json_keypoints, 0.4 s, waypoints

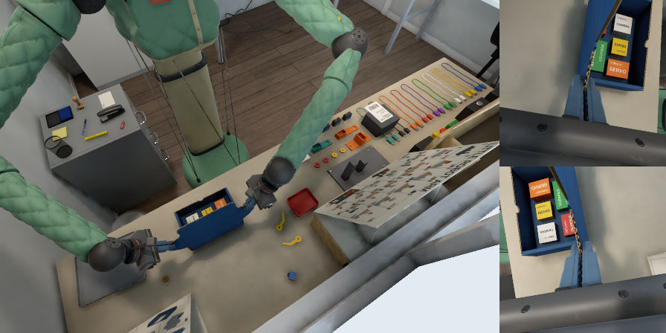R 736 -386 186, 1 57 -82, 100 -4 -2, 2. L 750 -97 185, -6 -57 -82, -100 8 2, 2. Base. Camera 1050 -217 1033, -45 22 -87, 50 86 -4
{"right": {"points": [734.6, -454.8, 283.9, 724.4, -385.5, 185.8, 746.7, -386.4, 185.4]}, "left": {"points": [757.4, -28.7, 283.2, 738.6, -96.4, 185.3, 760.8, -98.1, 184.8]}, "base": [0.0, 0.0, 0.000]}

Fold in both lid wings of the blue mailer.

{"right": {"points": [701.2, -447.6, 284.4, 713.1, -379.3, 186.0, 732.1, -385.4, 186.0]}, "left": {"points": [721.7, -31.8, 284.0, 726.4, -101.1, 185.6, 746.5, -96.9, 185.8]}, "base": [-0.2, -0.1, -0.001]}
